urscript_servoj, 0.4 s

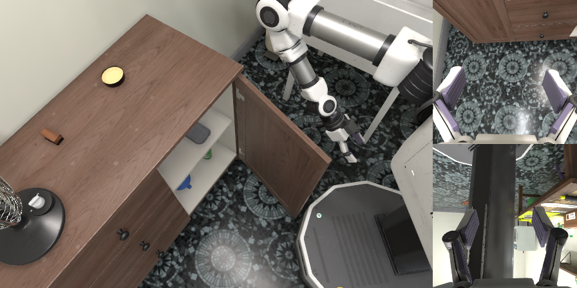R joints 98 45 139 -68 -8 -116, 106 -263 663, -54 46 -70, -60 -80 -6, 70. L joints 136 17 109 119 -22 0, 657 259 880, 64 -34 -68, -66 -71 -26, 96. Torso joints 547. Camera 536 122 1638, 2 -44 -90, -99 13 -8
servoj([1.7149, 0.7843, 2.4187, -1.1841, -0.1334, -2.0317]) # right
rq_move(69) # right
servoj([2.3681, 0.2893, 1.9043, 2.0845, -0.3761, 0.0008]) # left
rq_move(0) # left
set_torso([0.547])

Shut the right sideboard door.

servoj([1.5025, 0.8938, 2.3830, -1.5134, 0.4042, -2.2378]) # right
rq_move(76) # right
